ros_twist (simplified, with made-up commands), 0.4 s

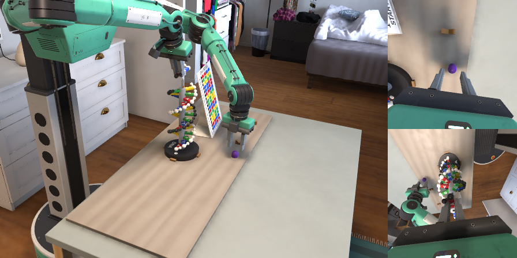R 514 -31 348, 0 37 -93, -100 1 0, 11. L 714 59 62, 0 0 -100, 99 -14 0, 40. Base. Camera 1040 -1094 770, -35 81 -48, 91 41 3

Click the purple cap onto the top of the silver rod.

right_twist: {linear: {x: 0.000, y: 0.000, z: -0.012}, angular: {x: 0.00, y: 0.00, z: 0.01}}
right_gripper: {position: 0.000}
left_twist: {linear: {x: 0.001, y: 0.000, z: -0.020}, angular: {x: 0.00, y: 0.00, z: 0.00}}
left_gripper: {position: 0.040}
cmd_vel: {linear: {x: 0.000, y: 0.000}, angular: {z: 0.000}}
